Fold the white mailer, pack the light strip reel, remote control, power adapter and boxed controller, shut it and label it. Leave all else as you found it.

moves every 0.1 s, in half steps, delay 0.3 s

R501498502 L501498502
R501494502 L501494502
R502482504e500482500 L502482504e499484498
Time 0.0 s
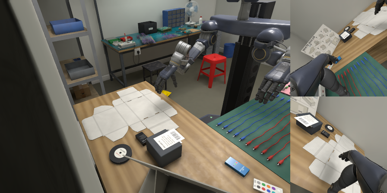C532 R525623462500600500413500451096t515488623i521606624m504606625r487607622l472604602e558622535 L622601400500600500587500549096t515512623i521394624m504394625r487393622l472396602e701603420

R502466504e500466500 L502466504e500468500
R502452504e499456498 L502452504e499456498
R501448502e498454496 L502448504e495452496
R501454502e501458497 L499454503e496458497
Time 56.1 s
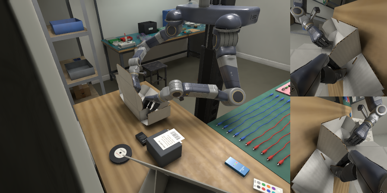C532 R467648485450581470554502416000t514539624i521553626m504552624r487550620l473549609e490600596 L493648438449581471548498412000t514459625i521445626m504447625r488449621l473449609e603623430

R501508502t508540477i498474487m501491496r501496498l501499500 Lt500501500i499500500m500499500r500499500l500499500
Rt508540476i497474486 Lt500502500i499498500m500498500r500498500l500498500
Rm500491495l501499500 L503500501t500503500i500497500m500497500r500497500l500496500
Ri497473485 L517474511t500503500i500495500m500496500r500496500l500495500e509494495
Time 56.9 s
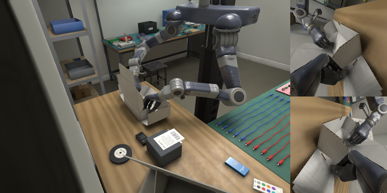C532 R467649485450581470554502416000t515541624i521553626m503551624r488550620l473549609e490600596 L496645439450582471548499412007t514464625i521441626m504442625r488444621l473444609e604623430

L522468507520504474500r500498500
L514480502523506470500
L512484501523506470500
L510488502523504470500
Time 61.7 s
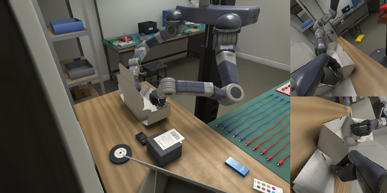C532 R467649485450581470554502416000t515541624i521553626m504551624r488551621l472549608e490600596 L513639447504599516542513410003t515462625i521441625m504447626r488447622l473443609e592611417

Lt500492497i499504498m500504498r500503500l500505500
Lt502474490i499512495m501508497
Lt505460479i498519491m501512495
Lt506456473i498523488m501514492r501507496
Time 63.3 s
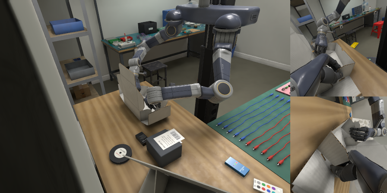C532 R467649485450581470554502416000t515541624i521553626m504551624r488551621l472549608e490600596 L509640445526593525541513410000t517458624i522445625m506448626r488454620l473451609e579605416

R499506503492500493500t508535481i497473485m501493497r499499500 L490508498498498501500t503462477i498522489m500514492r501502500
R500506504484500486500t507528486i497477488m501495498r499500500l500499500 L479514495497498504500t501468483i498518492m499512493r501501500
R501506506481500485500t506523490i498480490m500496499r499501501 L477520494495498512500t501474488i499514494m501511494
R501506506481502485500t506519492i498482491m500497499 L480524492491496518500t501478490i500513495m504510495
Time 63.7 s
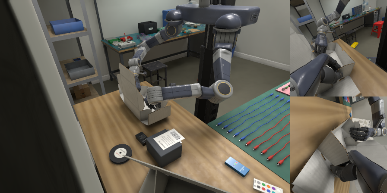C532 R467649485451581469554501416000t515541624i521553626m504551624r488551621l472549608e490600596 L509640444526593525541513410000t517457624i522445625m505448626r488454620l473451609e579605416

R502504504488502490500t506517494i498484493m500498499l501496499 L485526492489496522500t500481492i500511495
R502504504495502498500t506516494i499485493r500499500l502495498e506504504 L489526492488496524500t499483493i499510496m502511493
R504508503499502512500t505515495i499486494m500499499r501495498l501495498 L494518496490498516500t499485494m501512493r499500500
R505508502499502525500t505514495i499487494 Lt498486494
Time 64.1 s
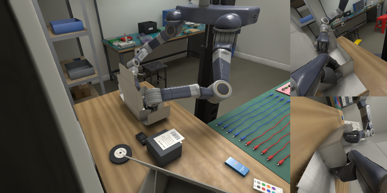C532 R467649485458580458553485417000t514539624i520552625m504552625r487552623l471552610e496605599 L504644442517596522542513410000t516457624i522445626m504446627r488454620l473451609e578605416

R507508501498502532500i499487495m500499500 L500506500499500503500t498487495i499509497
R507508501498502535500t504513496r501497499l503496498
R506508499498502535500i500487495r501498499 L500504500t498487495i499508497
R506506499498502532500t504513496i500488495
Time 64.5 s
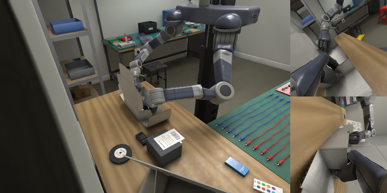C532 R467649485447574458554491416000t515539624i520552626m504553625r487551622l470551610e497605601 L502647442508598517542512410000t516458624i521445625m505446627r487454621l473451609e581608417

R504506498499502521500m500498498 Lt498488496r501501500
Ri498489495r499500500l502499500
Rt501514495m500499499r500498499l501500500
R501508502 Li500507498r500499500
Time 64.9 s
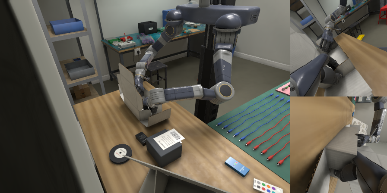C532 R468649485431559458553503415000t516538625i522551626m504552625r488549622l472548608e506613602 L502647442508598517542513410000t516458624i521445625m505447626r487454621l473451609e581608417

Rt502518493i498488495m500499500r501498499 Lt498490496i500505498m500508495r500499500
Rt504532485i497481491m500495498r501497499l501499500 Lt499497499i500502500m500503499r499500500
Rt506542476i496475486m501491496r501496498 Lt500501500i499499500m500499500r500499500l500499500
Ri496474485r501495498l501498499 Lt500502500i499498500m500498500r500498500l500497500
Rt506541476i497472485m501491495 Lt500503500i500497500m500497500r501496500l500496500
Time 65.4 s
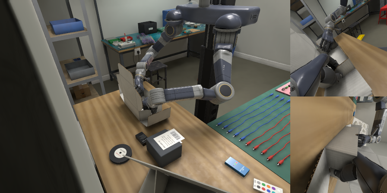C532 R467649485430559459553504415000t516538624i523552626m504551624r488549621l473548608e507614601 L502647441508598517542513410000t516459624i522445625m505447626r488454621l473451609e581608417

Lt500504500i500496500m500496500r500496500l500495500
Lt499512500i500489500m500488499r500487501l500486500
Ri497472484 Lt499519500i500482500m500483499r499476501l499479501
Lt499524500i500476500m500481499r500474501l499475501
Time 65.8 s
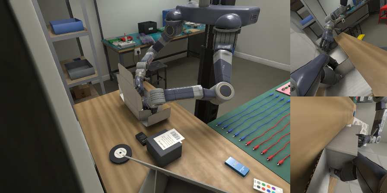C532 R468649485430559459553504415000t517540624i521552626m505550624r488548621l473547608e507614601 L502647441507598517542513410004t516462625i521442626m505444627r488451621l473448609e581608417

Lt500526499i500474499m500480500r500473501l500473499
Lt500527500i500474500m499477501r500472500l500478496
Lt500524498i500482499m499473500r500478500l501483494
Lt500515498i500491499r500485499l500487494
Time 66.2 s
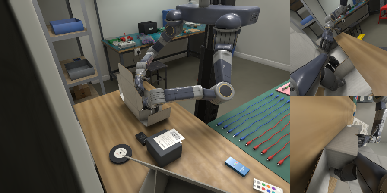C532 R468649485430559459553504415000t517539624i521551626m505550624r488548621l473547608e507614601 L502647441507598517542513410047t515484625i521419626m505424625r488425622l472422610e581608417

Lt500509498i500496499r500490499
Lt500506498
Rt505541475l501499500
hold
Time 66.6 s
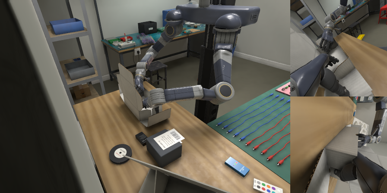C532 R468649485430559459553504415000t517539624i521551626m505550624r488548621l473547608e507614601 L502647442507598517542513410096t515511623i521398626m504395626r488398622l473400605e581608417

hold
Lt500499500
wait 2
Lt500499500
Lt500498500
Rt504540476r501495497
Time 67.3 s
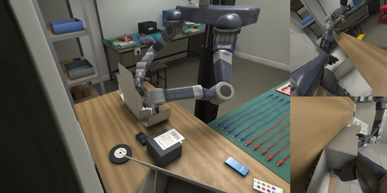C532 R468649485430559459553504415000t517540624i521552626m505550624r488548621l473548609e507614601 L502647441507598517542513410096t515513622i521394624m504394626r488393622l472397603e581608417

Lt500499501
hold
hold
hold
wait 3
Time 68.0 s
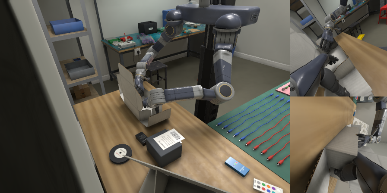C532 R468649485430559459553504415000t516540624i521552626m505550624r488548621l473548609e507614601 L502647441507598517542513410096t515512623i521394624m504394626r488393622l472397603e581608417

hold
L501494502
L502462504495496503500e507486487
L501426502489490505500e514478479
L502410495499488512500e519486484
L501410488513488520500e524496490
L503414480519488524500
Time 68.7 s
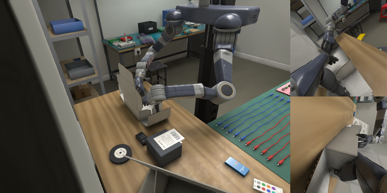C532 R468649485430559459553504415000t516540624i521552626m505550624r488548621l473548609e507614601 L502641442506599515544511411096t515512623i521394624m504394626r488393622l472397603e582607416

L506424472524488526500
L516448461528490524500
Rt503540476r501496498l500499499 L526470446529492521500
L533484436531492520500
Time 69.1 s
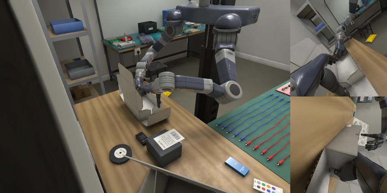C532 R468649485430559459553504415000t516540624i521552626m505550624r488548621l473548609e507614601 L502622438489597523549526417096t515512623i521394624m504394626r488393622l472397603e587605414

L532492439529492517500e528516510
L520496465517494511500e518506504
L508498489e505502502
hold
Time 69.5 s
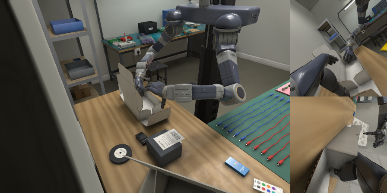C532 R468649485430559459553504415000t516540624i521552626m505550624r488548621l472548608e507614601 L507615427471586543548552429096t515512623i521394624m504394626r488393622l472397603e594610416

hold
hold
hold
hold
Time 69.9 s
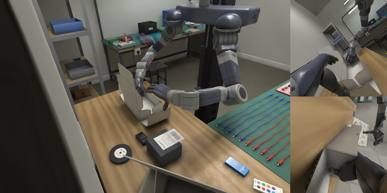C532 R468649485430559459553504415000t516540624i521552626m505550624r488548621l472548608e507614601 L509615424467582546547557433096t515512623i521394624m504394626r488393622l472397603e597611417

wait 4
L500538500506498504500
L502578499510498506500
L502592499511496508500
L500588500512496510500e500526527
